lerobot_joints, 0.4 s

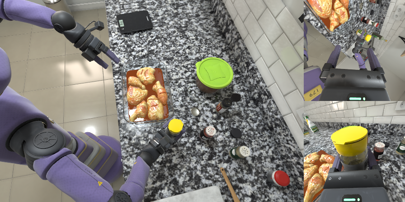R joints 59 96 -108 107 -70 -54 -23, 346 -418 173, 98 -18 0, -18 -98 0, 54. L joints 128 18 -111 94 136 -37 75, 361 -106 331, 14 -68 -72, 21 -69 70, 68. Torso joints 481. Camera 141 -431 828, 34 22 -92, 57 -82 1
{"right_j1.pos": 59.4, "right_j2.pos": 95.7, "right_j3.pos": -107.7, "right_j4.pos": 107.1, "right_j5.pos": -69.9, "right_j6.pos": -54.5, "right_j7.pos": -22.5, "right_grip.pos": 79, "left_j1.pos": 127.7, "left_j2.pos": 18.0, "left_j3.pos": -111.0, "left_j4.pos": 94.2, "left_j5.pos": 136.3, "left_j6.pos": -37.4, "left_j7.pos": 75.5, "left_grip.pos": 100, "t1.pos": 480.7}

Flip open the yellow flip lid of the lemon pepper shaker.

{"right_j1.pos": 59.2, "right_j2.pos": 91.1, "right_j3.pos": -103.2, "right_j4.pos": 111.0, "right_j5.pos": -84.7, "right_j6.pos": -45.3, "right_j7.pos": -18.1, "right_grip.pos": 64, "left_j1.pos": 118.1, "left_j2.pos": 18.3, "left_j3.pos": -116.3, "left_j4.pos": 105.7, "left_j5.pos": 130.1, "left_j6.pos": -1.2, "left_j7.pos": 82.0, "left_grip.pos": 100, "t1.pos": 480.7}
